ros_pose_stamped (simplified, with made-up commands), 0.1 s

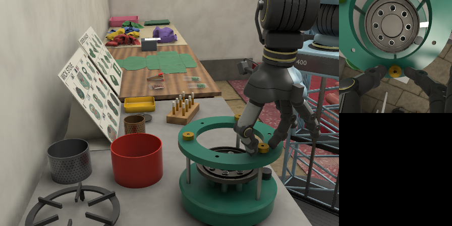R 720 97 205, -3 -9 -100, -94 34 -1, 34, tips 0 -30 176, 30 113 166, 0 27 178, -30 119 162. Base. Camera 1301 381 540, -66 -64 -39, -68 73 -3
pose: {position: {x: 0.7196, y: 0.0974, z: 0.2049}, orientation: {x: 0.576, y: -0.816, z: 0.029, w: 0.037}}
gripper: {position: 0.0336}
thumb: {thumb_x: 0.0000, thumb_y: -0.0297, thumb_z: 0.1758}
index: {index_x: 0.0303, index_y: 0.1134, index_z: 0.1665}
middle: {middle_x: 0.0000, middle_y: 0.0273, middle_z: 0.1780}
ring: {ring_x: -0.0303, ring_y: 0.1186, ring_z: 0.1618}
base: {forward: 0.0000, left: 0.0000, turn_left: 0.000}

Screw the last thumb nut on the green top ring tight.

pose: {position: {x: 0.7197, y: 0.0974, z: 0.2054}, orientation: {x: 0.576, y: -0.816, z: 0.029, w: 0.036}}
gripper: {position: 0.0351}
thumb: {thumb_x: 0.0000, thumb_y: -0.0297, thumb_z: 0.1761}
index: {index_x: 0.0303, index_y: 0.1189, index_z: 0.1618}
middle: {middle_x: 0.0000, middle_y: 0.0272, middle_z: 0.1776}
ring: {ring_x: -0.0303, ring_y: 0.1238, ring_z: 0.1576}
